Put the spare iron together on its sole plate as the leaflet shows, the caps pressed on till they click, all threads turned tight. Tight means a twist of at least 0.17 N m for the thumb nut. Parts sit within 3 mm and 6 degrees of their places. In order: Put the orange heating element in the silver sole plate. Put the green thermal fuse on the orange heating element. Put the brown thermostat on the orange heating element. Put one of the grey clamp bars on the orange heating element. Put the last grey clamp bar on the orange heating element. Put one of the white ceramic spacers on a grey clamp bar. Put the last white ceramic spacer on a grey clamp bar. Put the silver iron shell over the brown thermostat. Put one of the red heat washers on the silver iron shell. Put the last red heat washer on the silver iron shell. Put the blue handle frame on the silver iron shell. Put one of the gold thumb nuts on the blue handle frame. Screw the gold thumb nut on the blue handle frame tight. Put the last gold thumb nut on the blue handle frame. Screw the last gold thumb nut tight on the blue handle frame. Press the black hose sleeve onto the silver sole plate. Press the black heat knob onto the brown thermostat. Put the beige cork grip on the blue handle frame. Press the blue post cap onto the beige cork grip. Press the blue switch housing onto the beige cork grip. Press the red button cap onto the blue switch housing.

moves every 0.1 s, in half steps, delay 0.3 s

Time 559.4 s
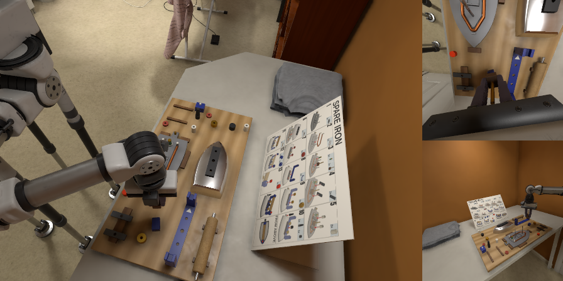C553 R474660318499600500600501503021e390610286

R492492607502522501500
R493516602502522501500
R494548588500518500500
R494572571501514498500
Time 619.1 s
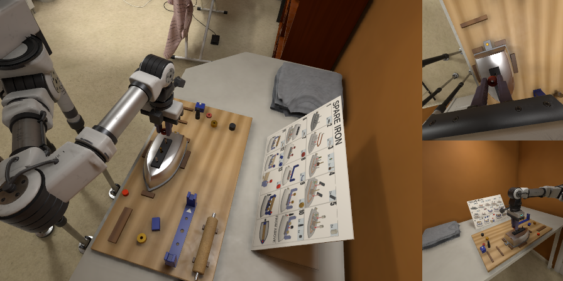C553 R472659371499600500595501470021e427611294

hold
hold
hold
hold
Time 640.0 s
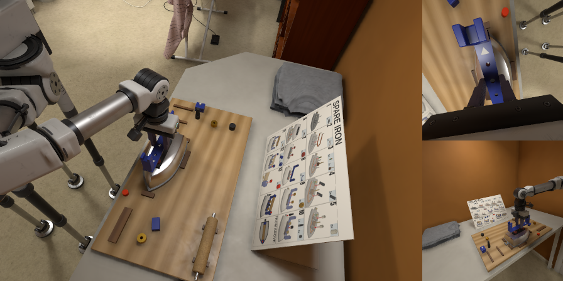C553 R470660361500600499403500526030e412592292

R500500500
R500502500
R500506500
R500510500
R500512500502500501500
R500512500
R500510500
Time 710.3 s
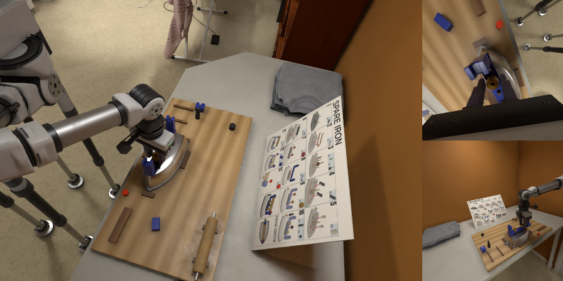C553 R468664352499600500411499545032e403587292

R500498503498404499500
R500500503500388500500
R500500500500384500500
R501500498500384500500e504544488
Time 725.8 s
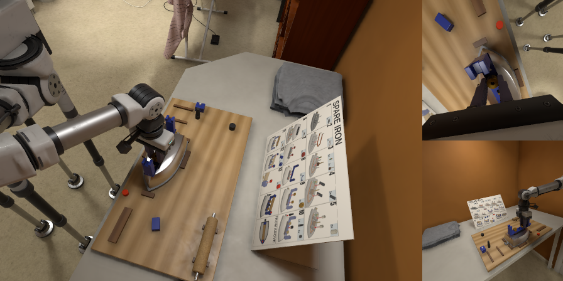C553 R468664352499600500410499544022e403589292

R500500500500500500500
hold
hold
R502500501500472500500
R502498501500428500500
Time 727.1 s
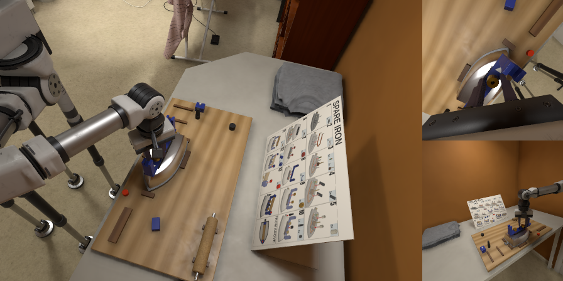C553 R468664352499600499421499438032e404598289

R500502500498386499500
R500500500498386499500
R500500500500386500500e502530497
R500500500499386502500
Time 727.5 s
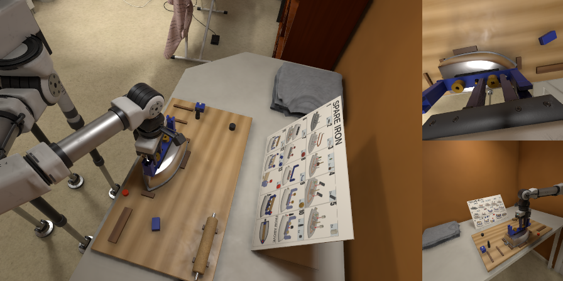C553 R468664352499600499489499401032e405604288

R500502500500388500500
R500500500500388500500
R500500500500386500500
R500500500499386502500
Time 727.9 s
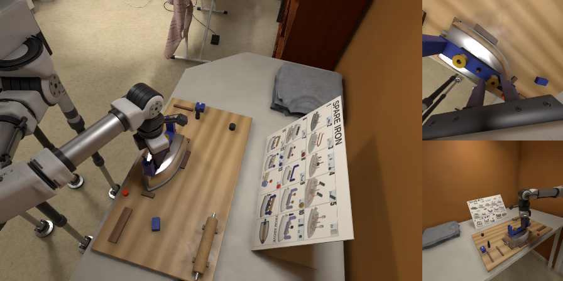C553 R468664352500600499564499423032e405610287

R500500500499386502500
R500500500500386500500e506530499
R500500500500386500500
R500500500500386500500e497490500
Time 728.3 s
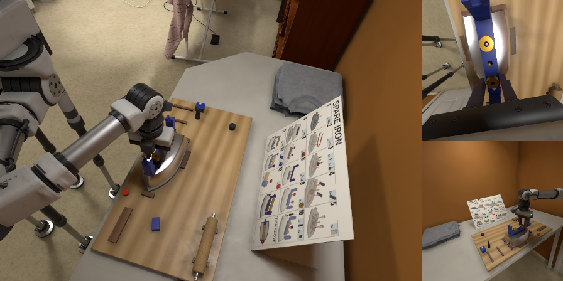C553 R468664352500600500600500492032e406614287

R500502500499386502500e496476499
R500498500499388502500
R500498500500388500500
R500500500500388500500
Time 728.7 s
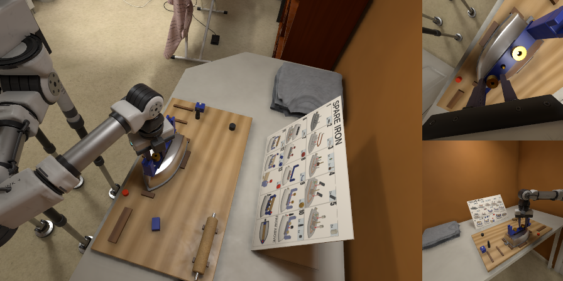C553 R468664352500600500575500566032e406617287

R500502500500414500500
R500500500500456500500
hold
R500500500500500500482
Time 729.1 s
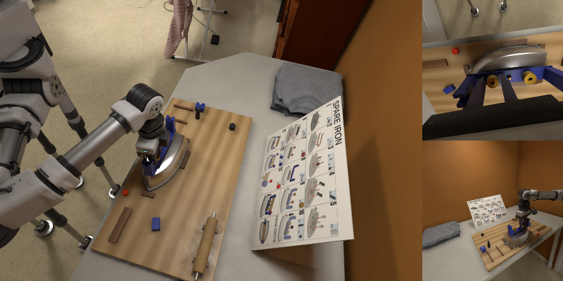C553 R468664352500600500507500600032e407618287

hold
hold
hold
hold
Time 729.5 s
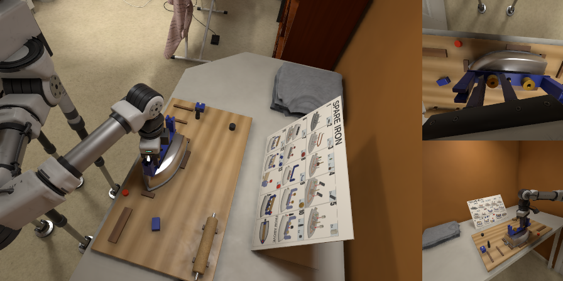C553 R468664352500600500496500600032e407619287

R500500500500528500500
R500500500500570500500
R500500500500602500500
R500500500500612500500
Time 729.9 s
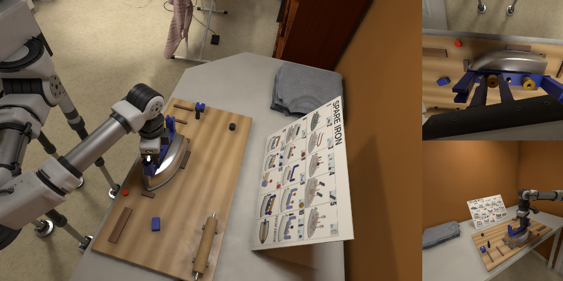C553 R468664352500600500497500600024e407619287

R500500500500614500500
R499500502500614500500e496480499
R499500502501614498500
R499500502501614498500
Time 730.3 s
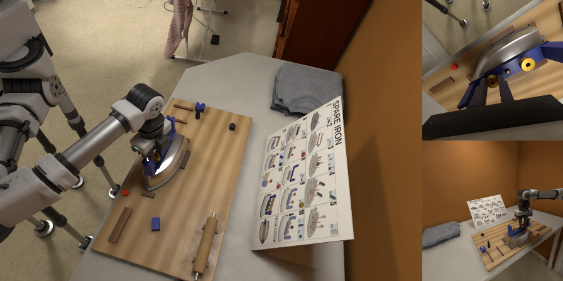C553 R468664352500600500562501578024e406615287

R500500500501614498500
R502500501501614498500
R502500501501596498500e499486502
R502500501501566498500
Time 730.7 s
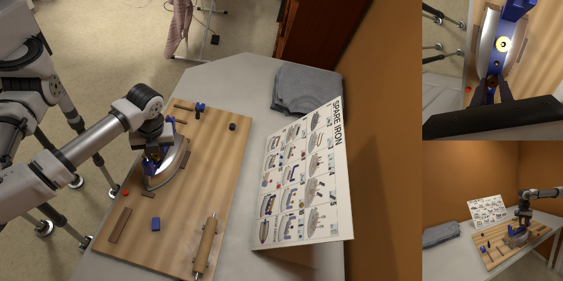C553 R468664352500600500600500510024e405610287

R500500500500494500500
hold
hold
hold
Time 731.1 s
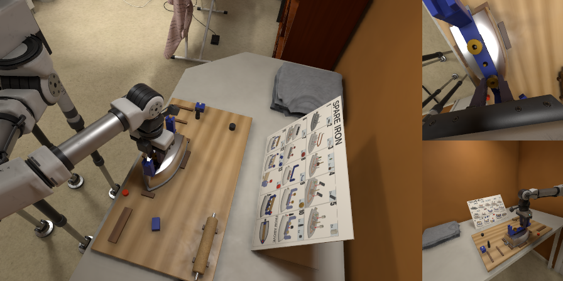C553 R468664352500600500589500455024e405607287

hold
R500500500500516500500
R500500500500532500500
R500500500500544500500
R500500500500542500500
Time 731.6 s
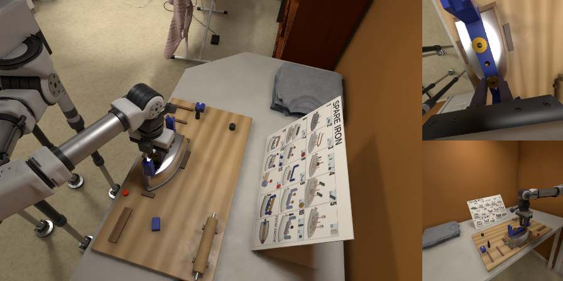C553 R468664352500600500594500467023e405608287

R500500500500528500500
hold
hold
hold
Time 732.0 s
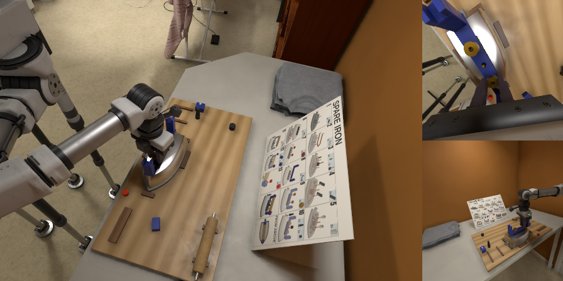C553 R468664352500600500584500445023e405606288

hold
hold
R500502500
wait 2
R500502500500522500500
R500502500500540500500
R500502500500536500500
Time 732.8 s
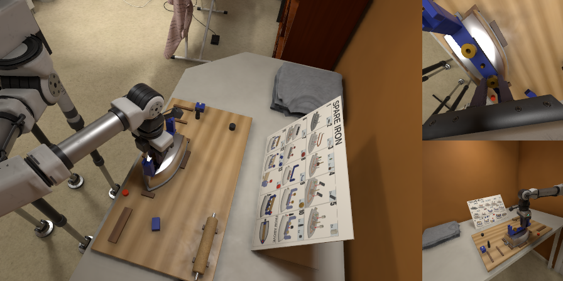C553 R468664352500600500581500441023e405605288

hold
hold
hold
R500502500500522500500
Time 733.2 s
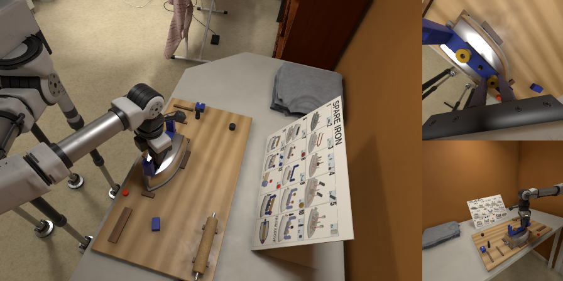C553 R468664352499600500568500427024e405604288

R500502500500540500500
R500502500500534500500
hold
hold
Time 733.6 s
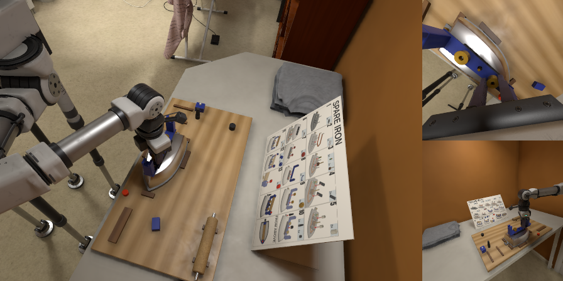C553 R468664352499600500561500421024e404604288

hold
R500500500500500500510
R500500500500500500508
hold
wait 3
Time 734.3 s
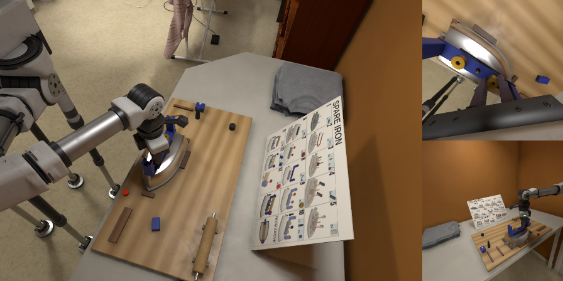C553 R468664352499600500553500415024e404602288

R500500500500476500500
R500500500500434500500
R500500500500400500500
R500502500500388500500
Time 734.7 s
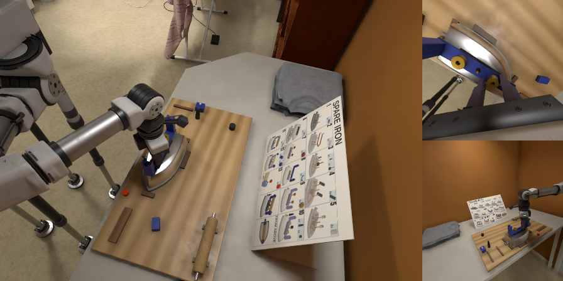C553 R468664352499600500553500415032e404602288

R500500500500388500500
R500500500500388500500
R500500500500386500500
R500502500500386500500
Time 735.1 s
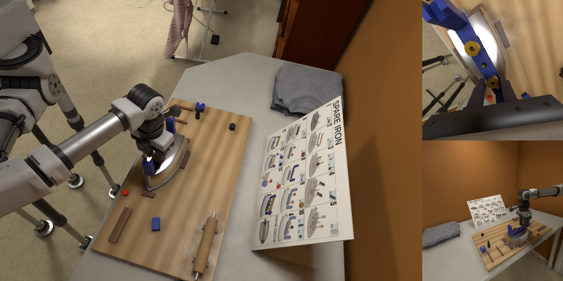C553 R468664352500600500591500459032e405606288

R500500500500388500500
R500500500499388502500
R500500500499386502500e507530498
R500500500500386500500
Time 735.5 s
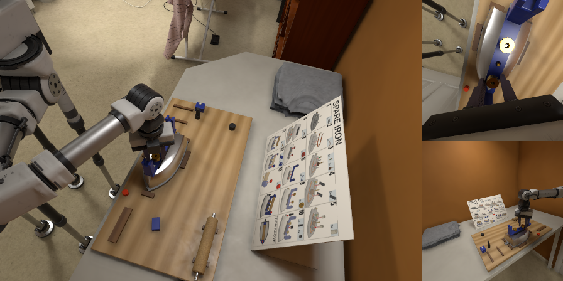C553 R468664352500600500593500537032e405611287

R500500500500388500500
R500500500500388500500e498502499
R500500500500386500500e499482502
R501500498500386500500
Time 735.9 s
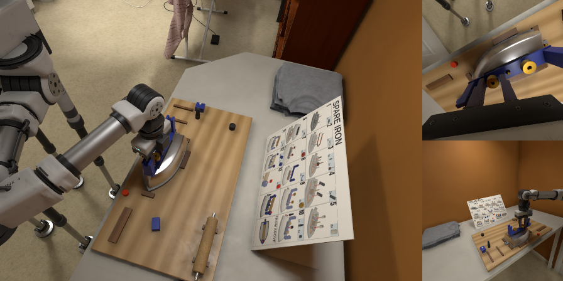C553 R468664352499600500539500592032e406617287

R500500500498410499500
R500502500500454500500
hold
hold
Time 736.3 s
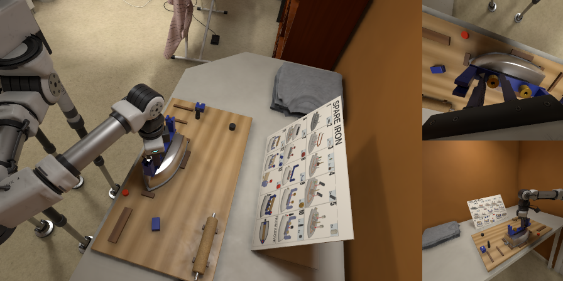C553 R468664352499600500461500592032e406616287

R500500500500500500482
hold
hold
hold
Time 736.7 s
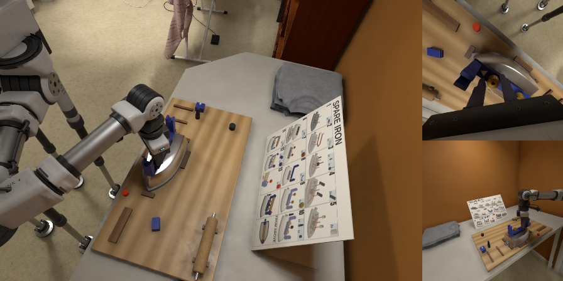C553 R468664352500600500443500582032e406617287

hold
hold
R500500500498524499500
R500500500498568499500
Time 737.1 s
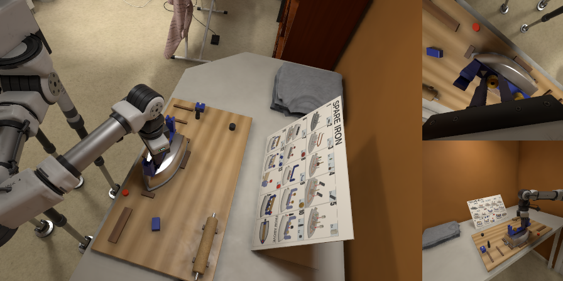C553 R468664352499600500443499582024e406617287

R500500500500602500500
R500500500500614500500
R501500498500618500500
R500500500500460500500
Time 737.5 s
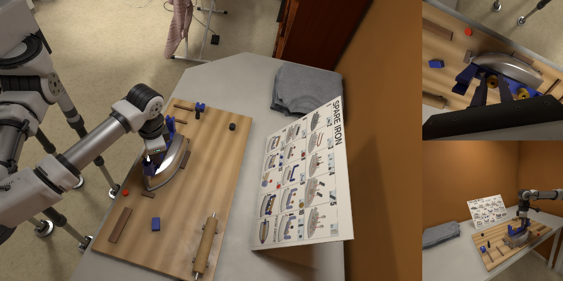C553 R468664352500600499470500595023e406616287

hold
hold
hold
hold
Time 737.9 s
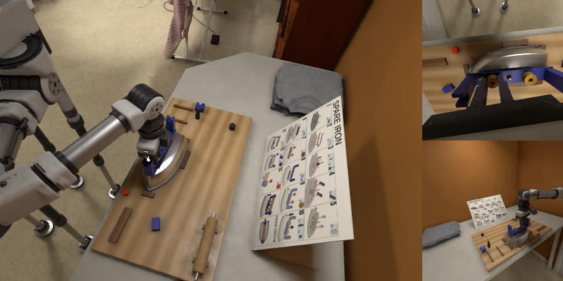C553 R468664352499600500500500600023e406613287

R500500500500514500500
R500500500500530500500
R500500500500542500500
R500500500500544500500
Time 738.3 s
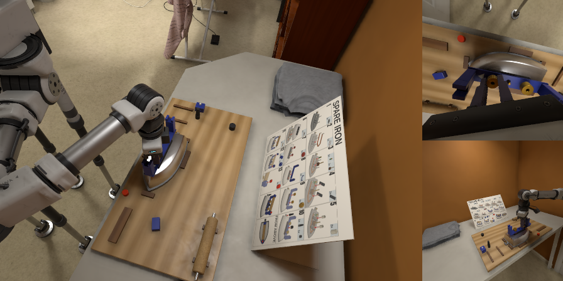C553 R468664352500600500482500598022e406614287

R500500500500530500500
hold
hold
R500500500500504500510
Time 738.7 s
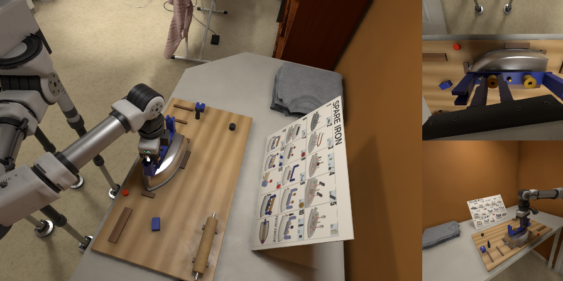C553 R468664352499600500507500600023e406613287

hold
hold
hold
R500498500
